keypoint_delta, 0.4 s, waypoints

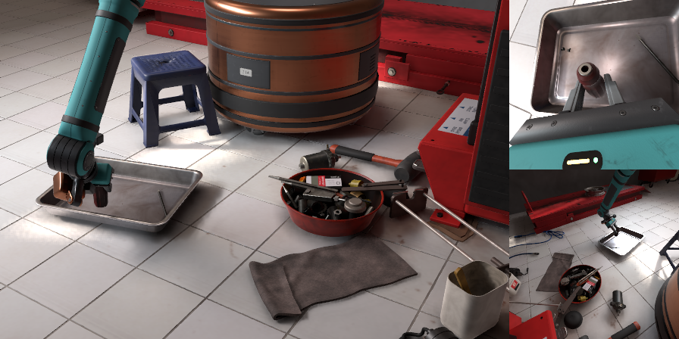R -410 753 1299, 3 75 66, 100 3 -8, 36. Camera 836, -1 48 88, 100 1 0

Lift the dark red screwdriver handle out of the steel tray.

R514537475536471525464468532
